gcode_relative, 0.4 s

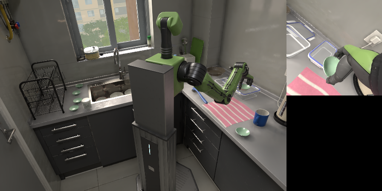R 655 -320 961, 0 0 -100, 89 -46 0, 71, tips 15 4 125, 24 91 125, 6 89 125, -11 43 56. Base. Camera -805 -556 1710, 64 57 -51, 62 -78 -8

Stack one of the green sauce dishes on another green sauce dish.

G91 G1 X0.2 Y1.2 Z0.1 A0.0 B0.0 C0.0 S56.0
M100 (base) -0.3 0.0 12.6
